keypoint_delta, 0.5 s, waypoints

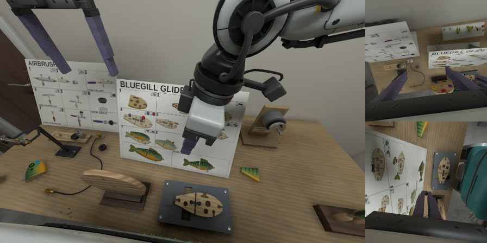R 11 269 170, -20 98 3, -23 -2 -97, 10. L -249 135 322, 0 100 0, 99 0 -12, 128. Base. Head 7 46. Camera 457, 0 72 69, 100 0 0

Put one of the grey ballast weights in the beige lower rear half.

R509593420495501483503501502 L500500500 B500500500 E499500
